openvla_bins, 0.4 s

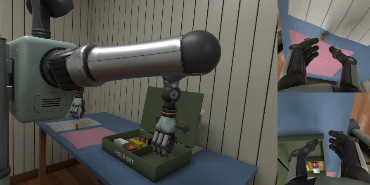R 107 235 714, -7 99 12, -71 3 -70, 28, tips 0 -24 145, 23 22 146, 0 22 146, -23 22 147. L -460 183 1361, -6 99 10, 51 -6 86, 28, tips 0 24 145, 23 -22 147, 0 -22 147, -23 -22 147. Base. Camera 1266, 7 -99 -11

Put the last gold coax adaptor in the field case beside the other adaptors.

128 128 128 128 128 128 58 128 128 128 128 128 128 128 128 128 128 128 128 122 142 132 129 127 129 57 128 128 128 128 128 128 128 128 128 128 128 128 128 128 128
